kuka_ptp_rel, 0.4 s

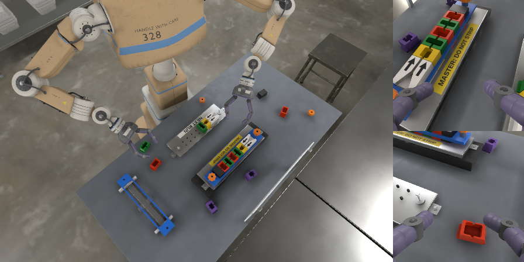R joints 17 68 -47 120 -16 -19 152, 417 -257 104, 65 48 -58, 61 -80 2, 55, tips 0 -36 146, 0 36 147. L joints 71 46 -94 107 -23 -19 173, 481 120 125, 51 -57 -65, -75 -66 0, 55, tips 0 36 146, 0 -36 146. Torso joints 583. Base. Camera 894 -313 1062, -42 24 -88, 49 87 0

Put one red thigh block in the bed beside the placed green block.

R: PTP_REL {A1 -3.32, A2 -5.19, A3 -0.95, A4 -5.32, A5 5.34, A6 -5.92, A7 -0.85}
R: GRIP(55.2)
L: GRIP(56.1)
